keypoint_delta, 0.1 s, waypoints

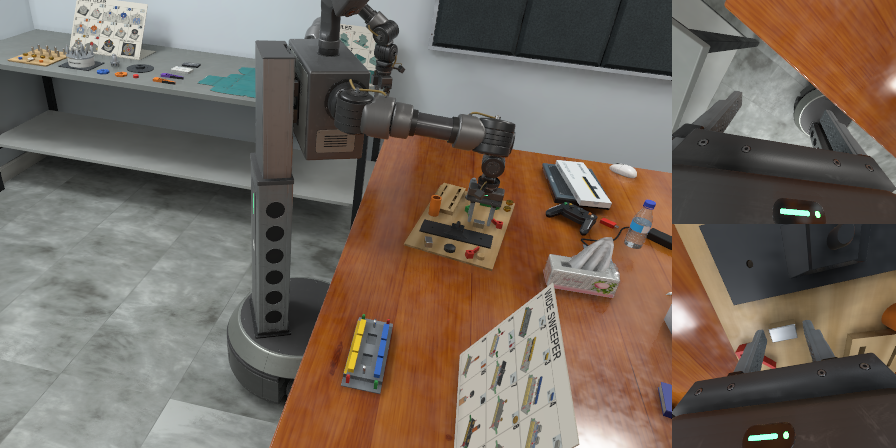R 549 940 1598, 0 100 0, -95 0 32, 52. L 240 783 2244, 0 100 0, 23 0 -97, 110. Base. Camera 975, 4 53 85, 100 -7 0

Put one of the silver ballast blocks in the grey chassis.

R500503500500501500500501500 L499500500 B500500501
